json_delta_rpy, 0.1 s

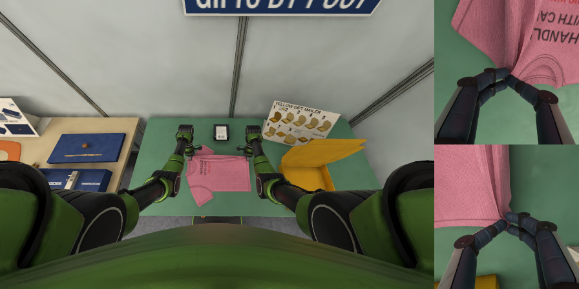R 501 -205 66, 8 0 -100, 100 -1 8, 0, tips 0 -7 143, 12 7 144, -12 7 144. L 506 178 66, 8 0 -100, -100 1 -8, 0, tips 0 6 142, 12 -5 144, -12 -5 144. Base. Head 0 62. Camera 99 0 993, 47 0 -88, 0 -100 0

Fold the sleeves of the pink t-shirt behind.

{"right": {"position": {"x": 0.5, "y": 0.1, "z": 7.2}, "rotation": {"roll": 0.0, "pitch": -2.0, "yaw": 0.0}}, "left": {"position": {"x": -0.2, "y": -0.3, "z": 6.6}, "rotation": {"roll": 0.0, "pitch": -1.5, "yaw": 0.0}}}
